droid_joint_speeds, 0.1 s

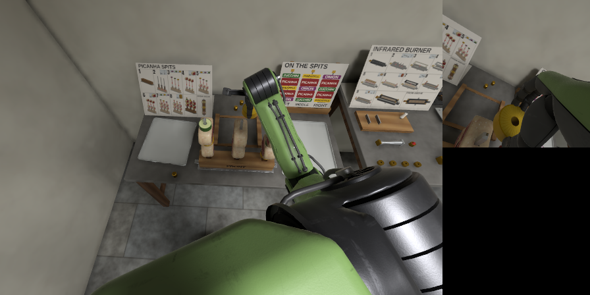R joints 13 22 121 -104 37, 491 -303 430, 0 0 -100, 80 -60 0, 49, tips 14 15 124, 24 79 125, 6 79 125, -10 43 56. Torso joints 935. Base. Camera 111 -27 953, 46 -20 -87, -40 -92 0

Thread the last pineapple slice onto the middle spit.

[-0.07, -0.25, 0.20, 0.06, -0.59, 0.65, 0.015, -0.008, -0.001, 0.000, 0.000, 0.000, 0.000, 0.000, 0.000, 0.000, 0.000, 0.000, 0.000, 0.000, 0.000, 0.00]
